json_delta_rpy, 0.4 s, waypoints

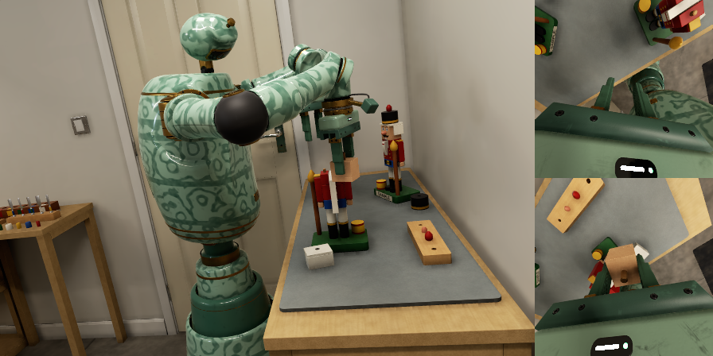R 428 -248 1043, 0 0 -100, -44 -90 0, 41. L 350 1 1087, 0 0 -100, -72 -70 0, 33. Base. Camera 434 -1159 1255, -20 95 -23, 97 17 -15

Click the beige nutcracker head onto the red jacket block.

{"right": {"position": {"x": -32.5, "y": 87.2, "z": 29.1}, "rotation": {"roll": 0.2, "pitch": 0.1, "yaw": 23.4}, "grip": 0.29}, "left": {"position": {"x": 0.1, "y": 0.2, "z": 0.0}}}
